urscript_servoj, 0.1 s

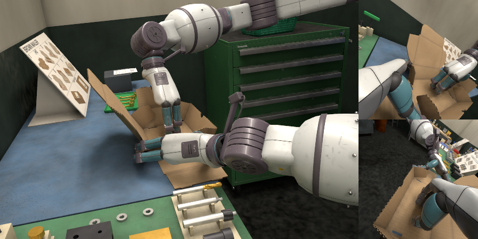R joints 108 12 -82 49 105 -76 -69, 877 33 877, 3 -15 -99, -20 97 -15, 38, tips 21 29 154, 30 88 154, 6 87 154. L joints 72 48 -52 87 97 -27 33, 854 165 875, 5 -87 -49, -100 -6 0, 119, tips 21 44 130, 30 -160 130, 6 -160 131. Torso joints 423. Base. Camera 848 883 1243, 0 -93 -38, -100 3 -9
servoj([1.8810, 0.2106, -1.4379, 0.8594, 1.8299, -1.3282, -1.1968]) # right
rq_move(174) # right
set_thumb([0.021, 0.029, 0.154]) # right
set_index([0.030, 0.088, 0.154]) # right
set_middle([0.006, 0.087, 0.154]) # right
servoj([1.2580, 0.8365, -0.9083, 1.5142, 1.6857, -0.4713, 0.5679]) # left
rq_move(0) # left
set_thumb([0.021, 0.044, 0.130]) # left
set_index([0.030, -0.160, 0.130]) # left
set_middle([0.006, -0.160, 0.131]) # left
set_torso([0.423])
set_base([0.000, 0.000, 0.0000])

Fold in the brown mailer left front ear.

servoj([1.8740, 0.2030, -1.4523, 0.8534, 1.8140, -1.3188, -1.1978]) # right
rq_move(154) # right
set_index([0.031, 0.106, 0.157]) # right
set_middle([0.006, 0.087, 0.155]) # right
servoj([1.2781, 0.8636, -0.9835, 1.5881, 1.4062, -0.3718, 0.9069]) # left
set_thumb([0.021, 0.045, 0.130]) # left
set_base([0.000, 0.000, -0.0003])
